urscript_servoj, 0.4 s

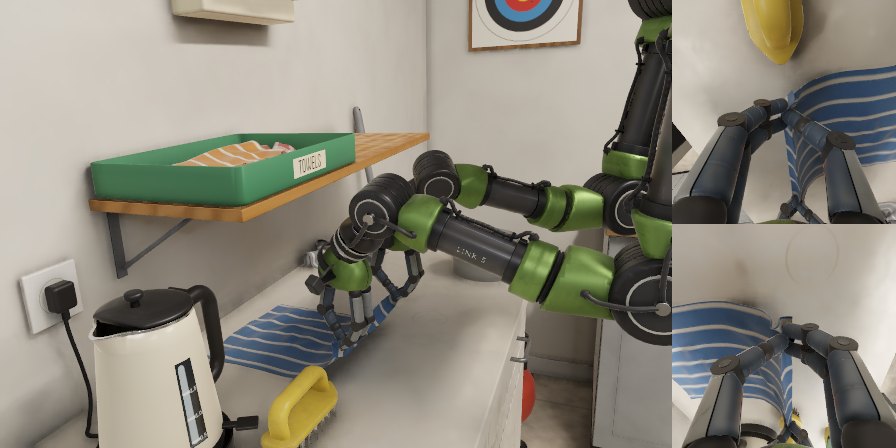R joints -33 6 102 -23 -73 -147, 509 6 84, 4 0 -100, -100 1 -4, 0, tips 0 -4 140, 12 7 143, -12 6 143. L joints 1 -2 112 11 -69 163, 516 212 86, 4 0 -100, 97 -26 4, 0, tips 0 7 144, 12 -4 146, -12 -2 146. Torso joints 760. Base. Camera 164 905 482, 44 -86 -26, -89 -44 -5
servoj([-0.5787, 0.1097, 1.7823, -0.4016, -1.2702, -2.5605]) # right
rq_move(255) # right
set_thumb([0.000, -0.004, 0.140]) # right
set_index([0.012, 0.007, 0.143]) # right
set_middle([-0.012, 0.006, 0.143]) # right
servoj([0.0223, -0.0414, 1.9633, 0.1917, -1.2098, 2.8532]) # left
rq_move(255) # left
set_thumb([0.000, 0.007, 0.144]) # left
set_index([0.012, -0.004, 0.146]) # left
set_middle([-0.012, -0.002, 0.146]) # left
set_torso([0.760])
set_base([0.000, 0.000, 0.0000])

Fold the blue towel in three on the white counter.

servoj([-0.6105, 0.1066, 1.9860, -0.4105, -1.4545, -2.6123]) # right
set_thumb([0.000, 0.011, 0.132]) # right
set_index([0.012, -0.008, 0.136]) # right
set_middle([-0.012, -0.009, 0.136]) # right
servoj([0.0311, -0.0501, 2.1758, 0.2066, -1.4023, 2.8648]) # left
set_thumb([0.000, -0.019, 0.127]) # left
set_index([0.012, 0.017, 0.134]) # left
set_middle([-0.012, 0.019, 0.133]) # left
